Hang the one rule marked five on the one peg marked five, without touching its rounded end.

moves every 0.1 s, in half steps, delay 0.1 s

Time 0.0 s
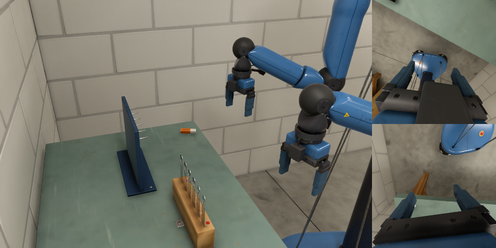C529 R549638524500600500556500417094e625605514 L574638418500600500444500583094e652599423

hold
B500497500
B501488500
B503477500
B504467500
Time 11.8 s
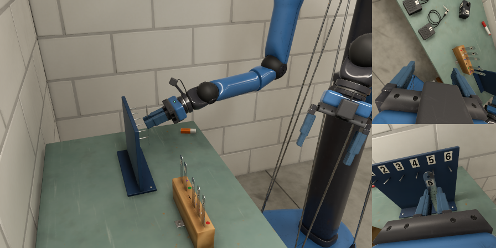C529 R464635488411534470468500595018e583604549 L575604399466589470410477536094e641604456

R478514499
R484508497
R488504496
R490500498
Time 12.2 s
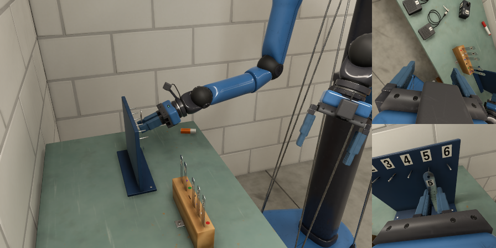C529 R461637487411534470468500595018e580604547 L575604399466589470410477536094e641604456

R490500496
R488500496
R488500496
R488502496
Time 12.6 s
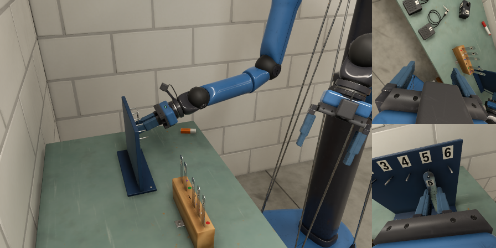C529 R458637486411534470468500595018e577603546 L575604399466589470410477536094e641604456

R488500494
R488500496
R494502498
hold
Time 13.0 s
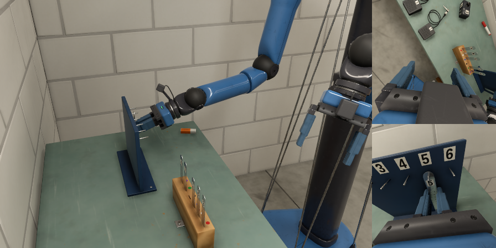C529 R456637485411534470468500595018e575603544 L575604399466589470410477536094e641604456

hold
R500500500
R500500500500498500518
hold
hold
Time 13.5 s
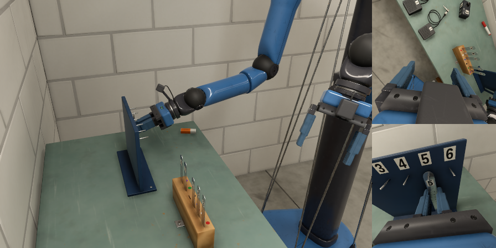C529 R456637485411534469467500595018e575603544 L575604399466589470410477536094e641604456

hold
hold
hold
R502498500
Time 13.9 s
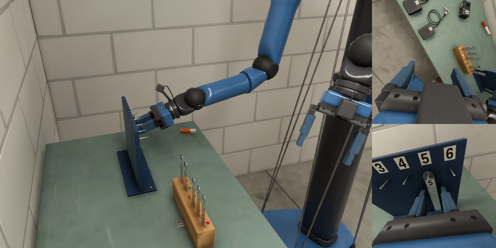C529 R456637485411534469467500595036e575603544 L575604399466589470410477536094e641604456

R508498502
R516500505
R528498511
R542494515
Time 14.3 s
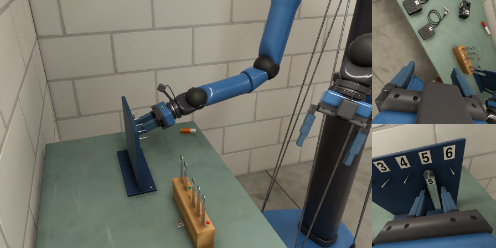C529 R458637486411534469467500595036e578603546 L575604399466589470410477536094e641604456

R557488518
R565484520
R559484520
R547484517
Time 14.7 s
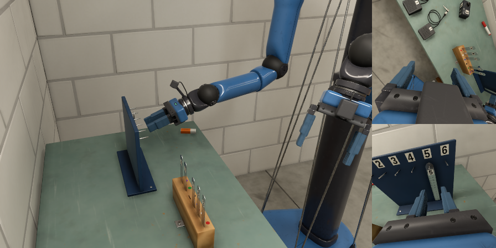C529 R471635490411534469467500594036e590605554 L575604399466589470410477536094e641604456

R530488511
R516492505
R506496502
hold
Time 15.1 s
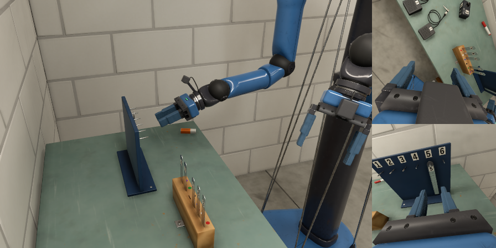C529 R477632492411534469467500595036e594604556 L575604399466589470410477536094e641604456

hold
hold
hold
hold
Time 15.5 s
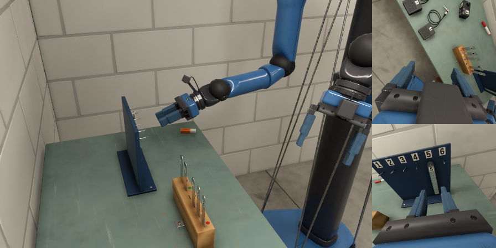C529 R477632492411534469467500595036e594604556 L575604399466589470410477536094e641604456

hold
hold
hold
hold
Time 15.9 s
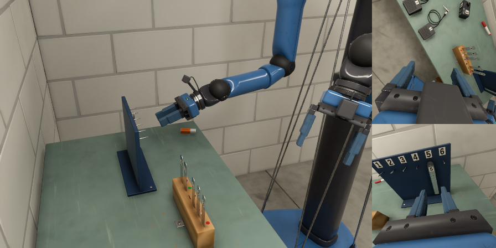C529 R477632492411534469467500595036e594604556 L575604399466589470410477536094e641604456

done
